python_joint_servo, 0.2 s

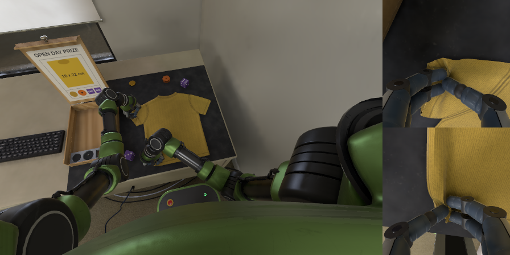R joints -45 1 98 35 -78 119, 334 125 15, 0 0 -100, 26 -97 0, 0, tips 0 -5 139, 12 8 143, -12 8 143. L joints 5 23 68 37 -75 111, 642 208 14, 0 0 -100, 51 -86 0, 0, tips 0 3 139, 12 -8 143, -12 -8 143. Torso joints 597. Base. Head -12 64. Camera 93 -12 839, 43 -9 -90, -21 -98 0
right.servo_j([-0.792, 0.015, 1.713, 0.608, -1.369, 2.084])
right.gripper.move(0.000)
right.move_thumb(0.000, -0.005, 0.139)
right.move_index(0.012, 0.008, 0.143)
right.move_middle(-0.012, 0.008, 0.143)
left.servo_j([0.090, 0.404, 1.195, 0.642, -1.307, 1.941])
left.gripper.move(0.000)
left.move_thumb(0.000, 0.003, 0.139)
left.move_index(0.012, -0.008, 0.143)
left.move_middle(-0.012, -0.008, 0.143)
torso.move(0.597)
base.move(0.000, 0.000, 0.000)
head.move(-0.213, 1.115)

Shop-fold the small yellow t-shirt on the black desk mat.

right.servo_j([-0.783, 0.012, 1.704, 0.612, -1.366, 2.071])
right.move_thumb(0.000, 0.000, 0.138)
right.move_index(0.012, 0.002, 0.141)
right.move_middle(-0.012, 0.002, 0.141)
left.servo_j([0.082, 0.413, 1.170, 0.643, -1.291, 1.938])
left.move_thumb(0.000, 0.002, 0.140)
left.move_index(0.012, -0.004, 0.143)
left.move_middle(-0.012, -0.004, 0.143)
